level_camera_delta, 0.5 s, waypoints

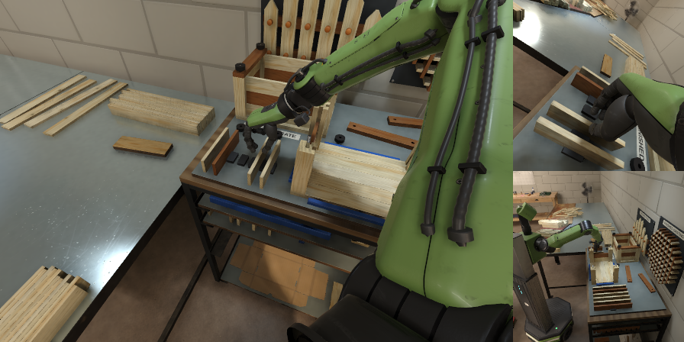R 8 440 497, -6 100 -2, -94 -5 35, 14, tips 15 32 124, 24 61 125, 6 61 125, -10 40 66. Base. Head -35 47. Camera 1363, 0 73 68, 100 0 0

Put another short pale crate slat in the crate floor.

R499527500507501491501t500500500i500500500m500500500r500499500 B500500500
